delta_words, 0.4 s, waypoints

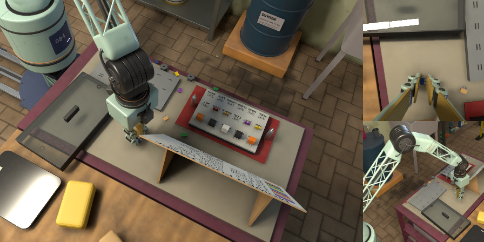R -75 904 448, 0 100 0, 65 0 76, 18. Base. Camera 1800, 7 87 49, 100 -8 0

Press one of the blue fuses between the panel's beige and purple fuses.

R up 3 tipaway 0 open 15 B500500500
